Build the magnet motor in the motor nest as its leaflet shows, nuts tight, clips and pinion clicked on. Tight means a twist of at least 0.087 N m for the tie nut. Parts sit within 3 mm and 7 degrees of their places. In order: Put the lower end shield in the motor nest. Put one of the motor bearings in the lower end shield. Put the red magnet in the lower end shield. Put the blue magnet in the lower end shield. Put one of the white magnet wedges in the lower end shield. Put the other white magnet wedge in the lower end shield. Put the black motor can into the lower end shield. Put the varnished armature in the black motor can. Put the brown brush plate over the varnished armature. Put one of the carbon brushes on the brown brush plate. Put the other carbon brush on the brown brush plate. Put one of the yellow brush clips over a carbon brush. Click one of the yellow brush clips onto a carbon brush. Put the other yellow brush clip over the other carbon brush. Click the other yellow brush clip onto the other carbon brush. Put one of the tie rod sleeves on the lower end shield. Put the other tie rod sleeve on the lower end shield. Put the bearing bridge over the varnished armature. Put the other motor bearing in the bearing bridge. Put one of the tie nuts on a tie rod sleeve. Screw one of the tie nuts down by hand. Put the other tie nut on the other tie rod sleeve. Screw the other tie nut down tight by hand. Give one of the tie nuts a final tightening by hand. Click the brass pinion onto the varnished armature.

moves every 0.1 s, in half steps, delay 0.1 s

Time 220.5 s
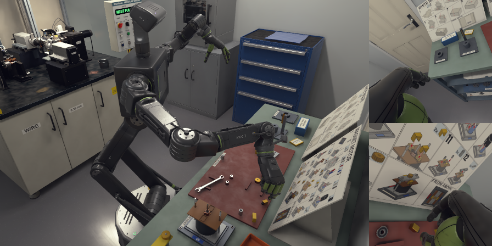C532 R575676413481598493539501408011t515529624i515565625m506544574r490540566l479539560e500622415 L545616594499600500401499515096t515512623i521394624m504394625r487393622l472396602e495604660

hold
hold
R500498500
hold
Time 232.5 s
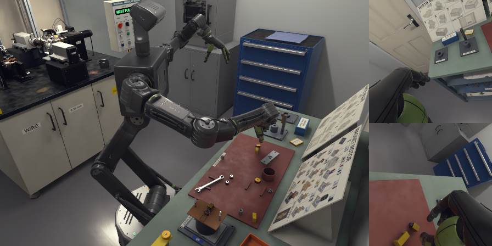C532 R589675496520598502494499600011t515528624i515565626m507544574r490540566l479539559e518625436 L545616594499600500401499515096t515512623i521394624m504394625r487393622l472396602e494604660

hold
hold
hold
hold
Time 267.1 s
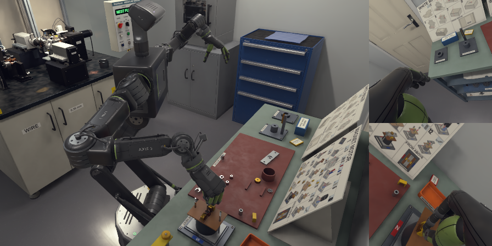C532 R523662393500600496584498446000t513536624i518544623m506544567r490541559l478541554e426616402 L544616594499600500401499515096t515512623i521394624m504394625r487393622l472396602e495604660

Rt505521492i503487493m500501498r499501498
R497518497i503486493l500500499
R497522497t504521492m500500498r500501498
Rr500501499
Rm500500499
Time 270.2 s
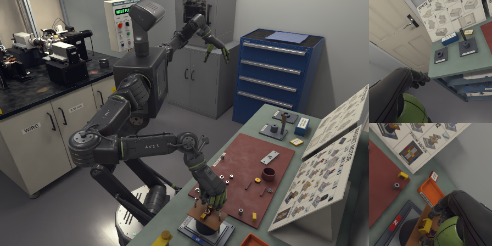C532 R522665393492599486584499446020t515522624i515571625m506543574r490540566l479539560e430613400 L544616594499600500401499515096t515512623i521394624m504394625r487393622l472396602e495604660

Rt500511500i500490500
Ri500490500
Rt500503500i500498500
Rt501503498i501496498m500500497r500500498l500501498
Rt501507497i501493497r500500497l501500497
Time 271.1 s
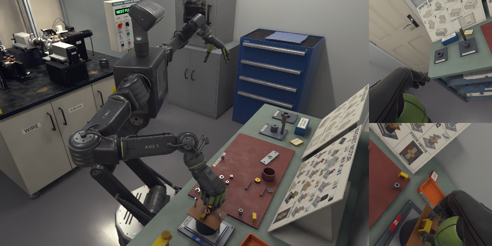C532 R522665393492599486584499446009t515530624i515565624m507543570r490540562l479540556e430613400 L544616594499600500401499515096t515512623i521394624m504394625r487393622l472396602e495604660

R500494500m500500497r500500497l500500498
Rt500508498m500500497l500500498
R500494500
R499494502m500500497r500501498l500501498
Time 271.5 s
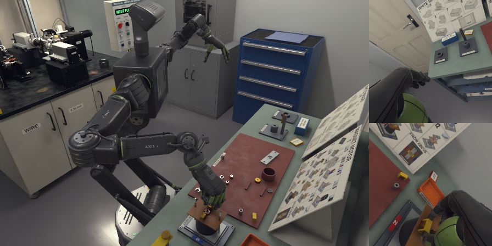C532 R522664393492599486584499446009t515530624i516565625m507543566r490540559l479540553e430613400 L544616594499600500401499515096t515512623i521394624m504394625r487393622l472396602e495604660

hold
hold
R500500500m500501499r500501499l500501499
R500502500t501510498i501490498
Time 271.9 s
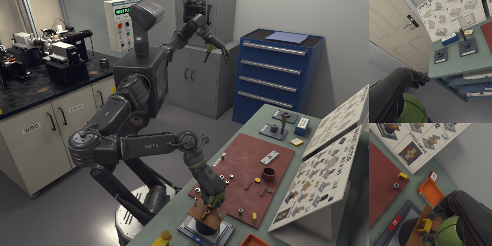C532 R522664393492599486584499446009t515530624i515565625m507544564r490541557l478541552e429613400 L544616594499600500401499515096t515512623i521394624m504394625r487393622l472396602e495604660

R499504502i501489497m500501499
Rt501508498i501492498
Rt500502499i501497499
Rt500499500i500501500m500499501
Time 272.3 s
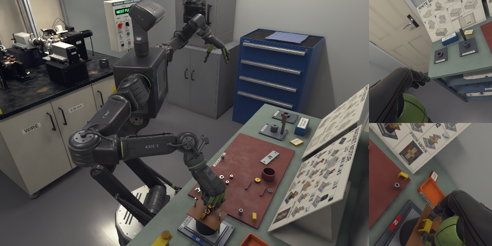C532 R522665393492599486584499446010t515530624i515565625m507545563r490542557l478542551e430613400 L544616594499600500401499515096t515512623i521394624m504394625r487393622l472396602e495604660

Rt500497500i500503500
Rt500497500i500503500
hold
Rt500497500m500500503r500499502l500498502
R500500500t500497500i500501500m500500506r500499504l500499503
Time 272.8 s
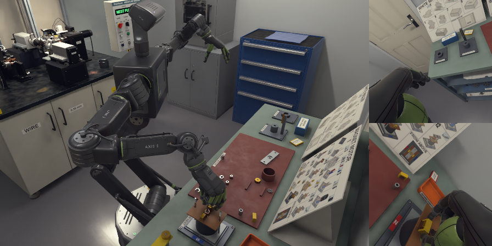C532 R522665393492599486584499446015t515526624i515569625m507544564r490542557l478542551e430613400 L544616594499600500401499515096t515512623i521394624m504394625r487393622l472396602e495604660

R500498500i500502500m500499507l500499504
R500486500m500500506r500499506
R499474502m499500504l501498503
R499464502m499501503r500500504l501498503e497508501
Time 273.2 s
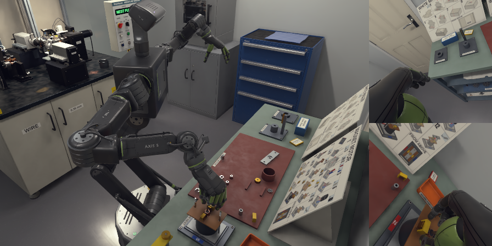C532 R522663393492599486584499446018t515524624i515571625m507543572r490540563l478540555e430613400 L544616594499600500401499515096t515512623i521394624m504394625r487393622l472396602e495604660

R499462502t501499501l501499503
R499476502t500499501
R500492500
R500498500r500500501l500500501
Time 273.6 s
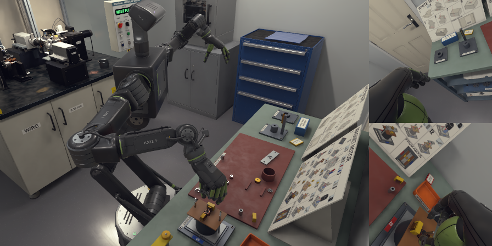C532 R522658393492599486584499446020t515523625i515571625m506544574r490540565l479539559e429614401 L544616594499600500401499515096t515512623i521394624m504394625r487393622l472396602e495604660

hold
R502494501
R510476502500508500500
R521460502500518500500
R537470505500532500500
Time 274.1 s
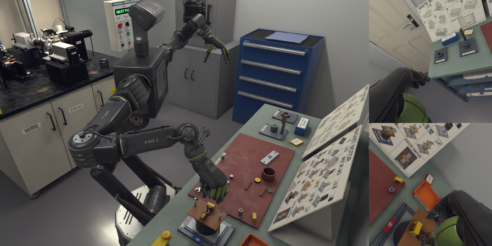C532 R523656393492599487583499445020t515523625i515571625m506544574r490540566l479539559e431613400 L544616594499600500401499515096t515512623i521394624m504394625r487393622l472396602e495604660

R550490506500544500500
R554508505500548500500
R555518503500548500500
R554522505500548500500
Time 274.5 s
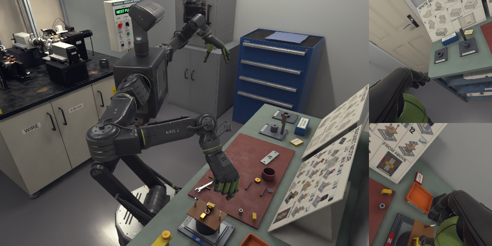C532 R532653394488599491564501423020t515523625i515571625m506544574r490540566l479539559e448604397 L544616594499600500401499515096t515512623i521394624m504394625r487393622l472396602e495604660

R552522504500548500500
R552524504498548499500e604474520
R552524506498548499500e601478527
R552526506500548500500
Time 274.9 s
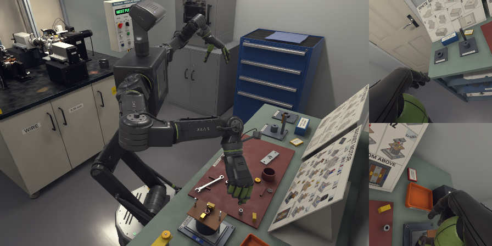C532 R544659395485599496532502405020t515523625i515571625m506544574r490540566l479539559e470597399 L545616594499600500401499515096t515512623i521394624m504394625r487393622l472396602e495604660

R550530504500548500500
R550540504500548500500
R548552505499544497500
R533556503499532497500
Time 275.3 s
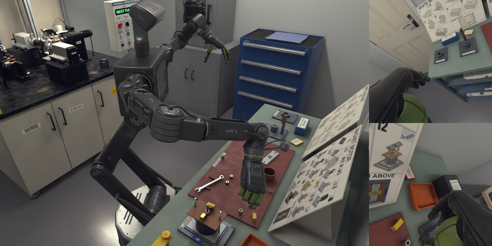C532 R555666396483599503496503400020t515523625i515571625m506544574r490540566l479539559e491598408 L545616594499600500401499515096t515512623i521394624m504394625r487393622l472396602e495604660

R517552501498518499500
R504530500500508500500
R500508500
hold
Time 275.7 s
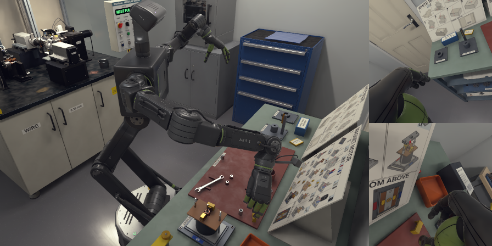C532 R561677397484599506480502402020t515523625i515571625m506544574r490540566l479539559e501604413 L545616594499600500401499515096t515512623i521394624m504394625r487393622l472396602e495604660

R497498501
R497502501
R498518499e507504505
R496534498498498499500e507512505
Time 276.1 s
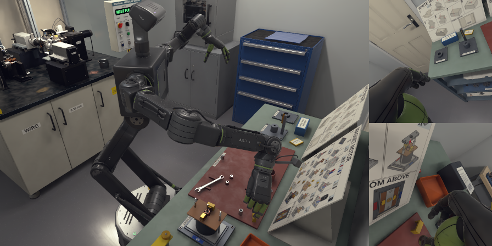C532 R561677397484599506480502402020t515523625i515571625m506544574r490540566l479539559e501604414 L544616594499600500401499515096t515512623i521394624m504394625r487393622l472396602e495604660

R498534499e507512505
R496524498
R498510499
R497502501
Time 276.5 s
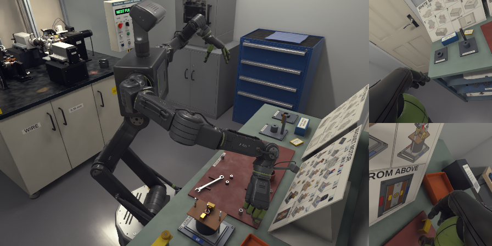C532 R561684397485599505480502402020t515523625i515571625m506544574r490540566l479539559e502606415 L545616594499600500401499515096t515512623i521394624m504394625r487393622l472396602e495604660

hold
hold
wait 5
Rt500507500i500490501
hold
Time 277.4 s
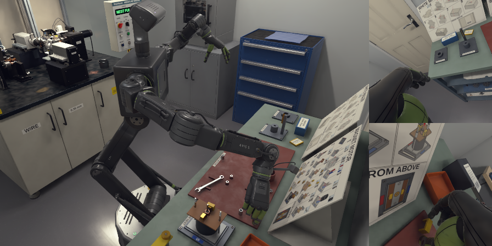C532 R560684397485599505480502402020t515523625i515571625m506544574r490540566l479539559e502607415 L545616594499600500401499515096t515512623i521394624m504394625r487393622l472396602e495604660

Rt500507499i500493500
Rt500502499i500497499
Rt501506498i501493498r500500499
Rt501511497i502488496m500500497r500500497l500500498
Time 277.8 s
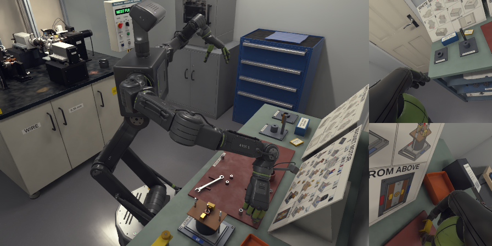C532 R560684397485599505480502402011t515528625i515564626m506544574r490540566l479539559e502607415 L545616594499600500401499515096t515512623i521394624m504394625r487393622l472396602e495604660

Rt501514496i502485495l501500497
Ri502486496m500500497r500500497
R496494500t501514496m500500497r500500497l501501497
R496488500m500500497
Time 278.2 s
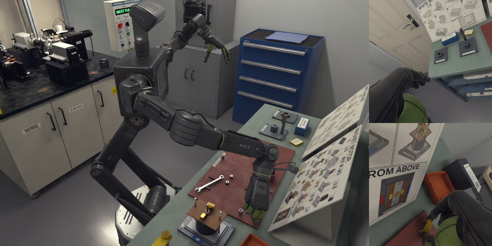C532 R560684397485599505480502402010t515528624i516563625m506544571r491540563l479539557e502607415 L545616594499600500401499515096t515512623i521394624m504394625r487393622l472396602e495604660

R498482499m500500497r499500497l500500498
R498480499m500500497r499500497l500500498
R498482499
Rt502513497m500500497r500501497l500501498
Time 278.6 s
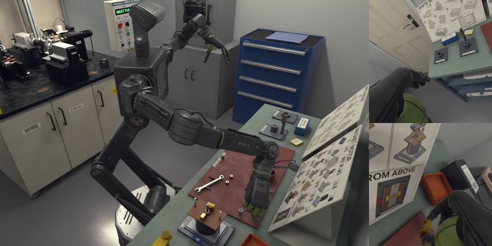C532 R560682397485599505480502402010t515529624i516563626m506544568r490540560l479539554e501605414 L545616594499600500401499515096t515512623i521394624m504394625r487393622l472396602e495604660

hold
Rm500500497l500501498
hold
R497484501m500501498r500501499l500501499
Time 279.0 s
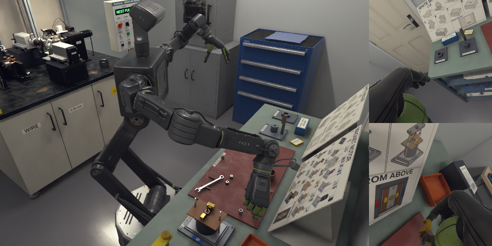C532 R560681397485599505480502402010t515528624i516563626m506544564r490541557l479541552e501605414 L545616594499600500401499515096t515512623i521394624m504394625r487393622l472396602e495604660

R499460502
R500434500
R498414499r500502499
R490404498500496500500e477458488
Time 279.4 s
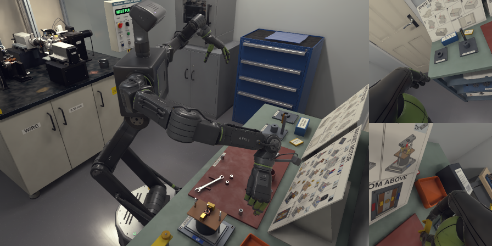C532 R560673397485599505481502402011t515528624i516563626m506545562r490542556l478541551e500602413 L545616594499600500401499515096t515512623i521394624m504394625r487393622l472396602e495604660

R480402496500488500500e462452482
R463416491500476500500
R445442486500464500500
R434466481500456500500
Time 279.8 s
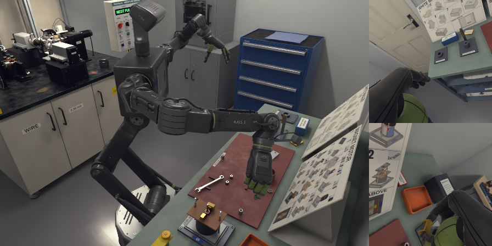C532 R556654396485599503490501400011t515528624i516563626m506545562r490543556l478542551e491593408 L545616594499600500401499515096t515512623i521394624m504394625r487393622l472396602e495604660

R432484480501454498500
R432494482501454498500
R433498483500454500500
R433498483500454500500
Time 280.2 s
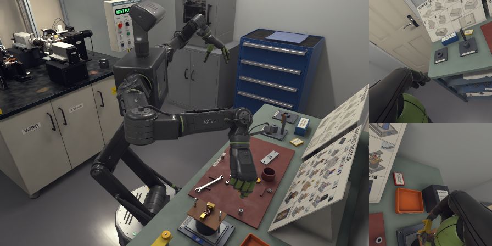C532 R542649391486599497524501403010t515528624i516563626m506545562r490543556l478542551e468595399 L544616594499600500401499515096t515512623i521394624m504394625r487393622l472396602e495604660

R432498482501454498500
R431500484501456498500
R432504482501456498500
R435518484500456500500
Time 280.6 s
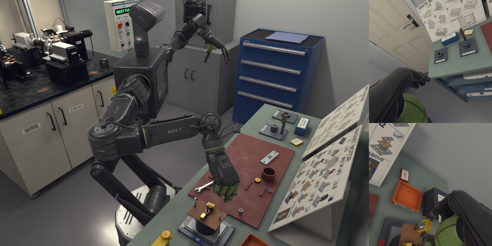C532 R528649387490599492555499417010t515528624i516563626m506545562r490543556l478542551e444606397 L544616594499600500401499515096t515512623i521394624m504394625r487393622l472396602e495604660

R440534483500458500500e407562531
R453544489500468500500
R474546494500482500500
R492536499
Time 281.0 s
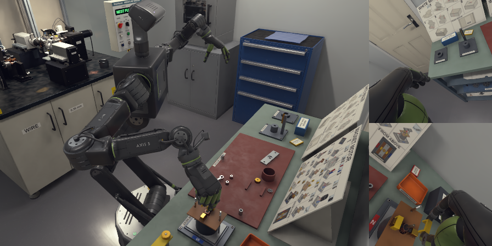C532 R516655383494599489577498436010t515528624i516563626m506545562r490543556l478542551e425618403 L544616594499600500401499515096t515512623i521394624m504394625r487393622l472396602e495604660

R500516500502498501500
hold
R499498502
hold
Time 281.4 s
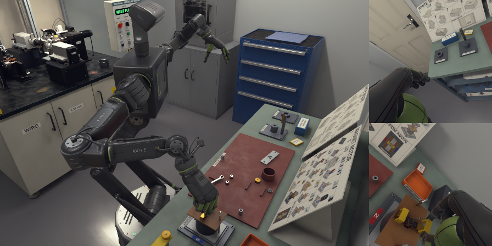C532 R515660383493599489579499439010t515528624i516563626m506545562r490543556l478542551e422619404 L544616594499600500401499515096t515512623i521394624m504394625r487393622l472396602e495604660

R499502502
R502510501497500501500
R504514502497500503500
R502516501
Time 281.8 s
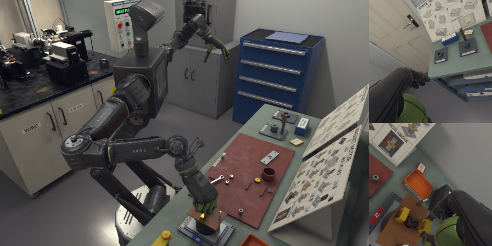C532 R515661383493599489579499439010t515528624i516563626m506545562r490543556l478542551e423619404 L544616594499600500401499515096t515512623i521394624m504394625r487393622l472396602e495604660

R500516500
R499514502
R499508502
hold
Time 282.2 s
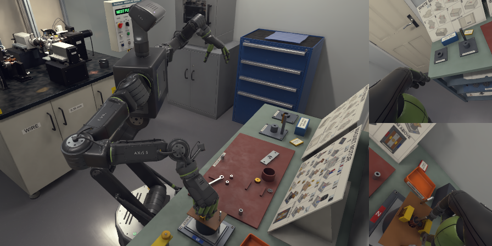C532 R515665383492599488579499439010t515529624i516563626m506545562r490543556l478542551e423618403 L544616594499600500401499515096t515512623i521394624m504394625r487393622l472396602e495604660

hold
Rt501510498i501489497
Rt500503499i500496499
Rt500499500i500501500
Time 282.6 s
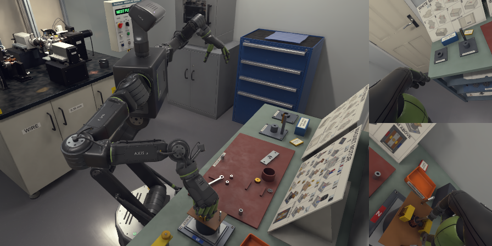C532 R515665383492599488579499439011t515528624i515563626m506545562r490543556l478542551e423618403 L544616594499600500401499515096t515512623i521394624m504394625r487393622l472396602e495604660

Rt500497500i500503500
Rt500495500i500505500
Rt500494500i500506500m500499505r500498504l500499504
Rt500498500m500499504l500499503
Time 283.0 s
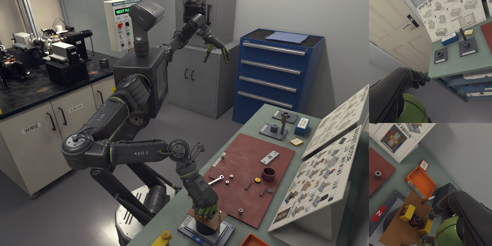C532 R515665383492599488579499439017t515524624i515567626m506545563r490543556l478541551e423618403 L544616594499600500401499515096t515512623i521394624m504394625r487393622l472396602e495604660

Ri499502500m500500506r500498507l501498506
R500496500m500500506r500499504l500500503
R500486500501500498500i500499500m500501504r500500504l500500503
R500476500504500495500m500500502r500500502l500500502
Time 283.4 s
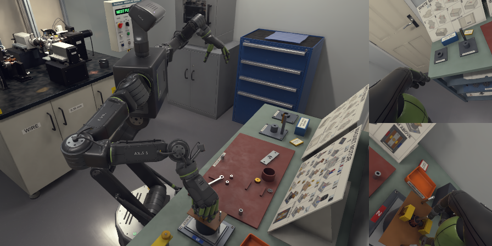C532 R515665383492599488579499439019t515523624i515571626m506544570r490541563l478540557e423618403 L544616594499600500401499515096t515512623i521394624m504394625r487393622l472396602e495604660

R498472499510498491500m500500502r500500502e488516508
R498476499515496489500r500500502e487520510
R498484499512498492500m500500502l500500501
Rm500500502r500499501
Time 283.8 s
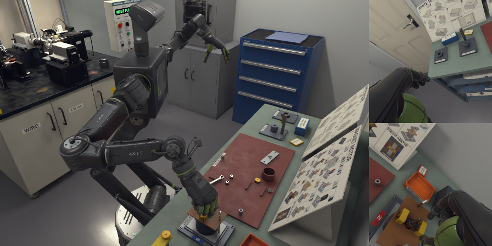C532 R515660383499600496580499440019t515523624i515570626m506544572r490541565l478540558e421621405 L544616594499600500401499515096t515512623i521394624m504394625r487393622l472396602e495604660

hold
Rt500505500i500493499l501499501
hold
Rt500505500i500494500
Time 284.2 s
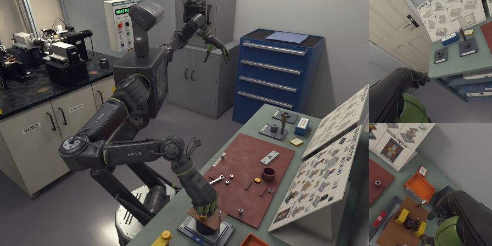C532 R515660383499600497580499440015t515526624i515567626m506544574r490540566l479539560e420621405 L544616594499600500401499515096t515512623i521394624m504394625r487393622l472396602e495604660

Rt500505500i500496500
Rt500504500i500495500
Rt500504500i500494500
Rt500505500
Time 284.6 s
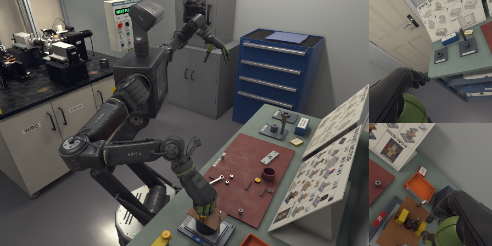C532 R515660383499600497580499440006t515531624i516560625m506544574r490540566l479539560e420621405 L544616594499600500401499515096t515512623i521394624m504394625r487393622l472396602e495604660

Rt500505500i501495500
Rt500505500i501494500
Rt500505500i501494500
Rt500505500
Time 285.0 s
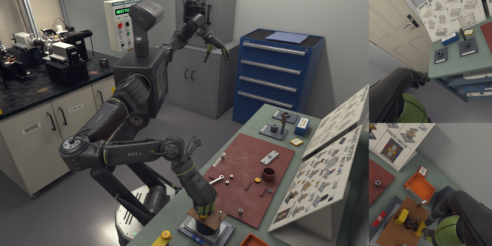C532 R515660383499600497580499440000t515537625i516554626m506544574r490540566l479539560e420621405 L544616594499600500401499515096t515512623i521394624m504394625r487393622l472396602e495604660

Rt500505500i500497499
Rt500504499i501495499m500499500
R499502502t500505498i501494498m500499498r500501498l500501498
R499508502i500496499m500500497l500500498
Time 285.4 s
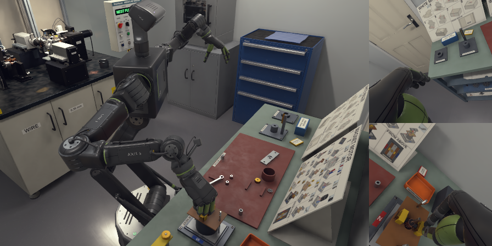C532 R515660383499600497580499440000t515540625i517551626m506544574r490540566l479539560e420621405 L544616594499600500401499515096t515512623i521394624m504394625r487393622l472396602e495604660

R500512500t500506498i500495498m500500497r500500497l500500497
R500512500i501495498m500500497r500500497l500500498
R499514502i501495498l500501498
R500520500i501497499m501500500r499500500l500501500
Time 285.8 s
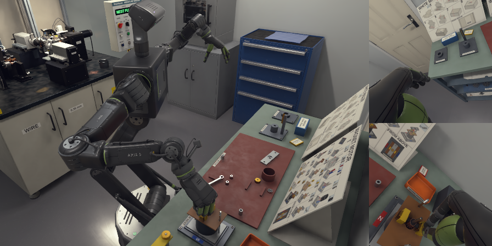C532 R515661383500600497580498440000t514539625i517549625m506544570r491540562l479539557e420621405 L544616594499600500401499515096t515512623i521394624m504394625r487393622l472396602e495604660

R498524499t501508498i501496499m500500501l500500501
R498528499
hold
Rt503517494i502485494m500500499r500501499l501500499
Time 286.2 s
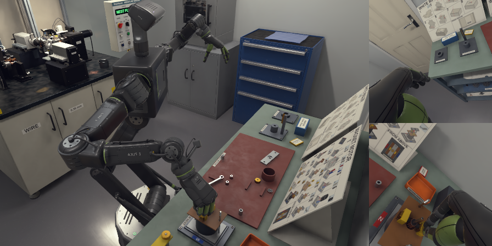C532 R515662384501600496580497440000t513540625i517550625m506543571r490540563l478540557e420621405 L544616594500600500401500515096t515512623i521394624m504394625r487393622l472396602e495604660

Rt504519493i503483493m500500497r500501497l501501498
Rt503511497i500491497
R498526495t503503500i497501500m500500499r500500499l500500499
R497526492501500503500t504501501i499502501m500500503r500500502l500499502
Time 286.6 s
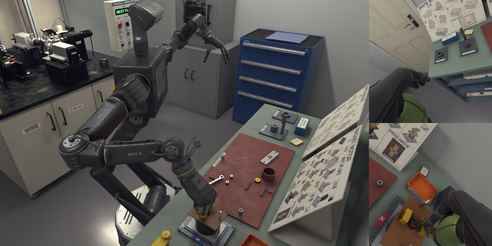C532 R516662384500600496580498440000t511541624i517548625m506544568r490541561l479540555e420620405 L544616595499600500401499515096t515512623i521394624m504394625r487393622l472396602e495604660

Rt504502500m500500504r500499504l500499503
Rt505512496i502490496
Rt506521492i504482492m500500499r500500499l501500499
Rt506524490i504479490m500500497r500500497
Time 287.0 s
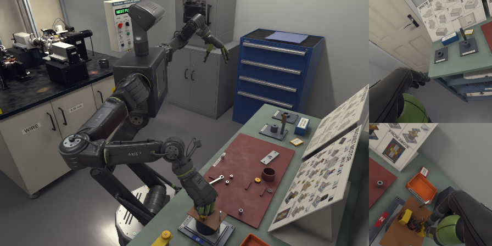C532 R516662384500600496580498440000t511541624i517549625m506543572r490540564l478539558e421620405 L544616594499600500401499515096t515512623i521394624m504394625r487393622l472396602e495604659

R496522494l501501498
R497516492m500500497r500500497l501501498
R497508492m500500497l500500498
R496500494m500500497r500501497l500500498
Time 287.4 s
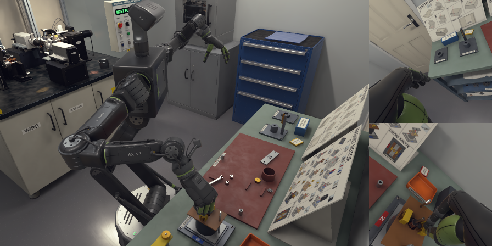C532 R515662384500600497580498440000t510543624i517548625m506544568r490540560l479540555e420620405 L544616594499600500401499515096t515512623i521394624m504394625r487393622l472396602e496604659

R498494495m500500497r500501497l500500498
R499486497
R499484502495500502500t507514495i502488495m501500500r500499500
R500486506489500506500t506496500i499505500m500500505r500499504l500500502
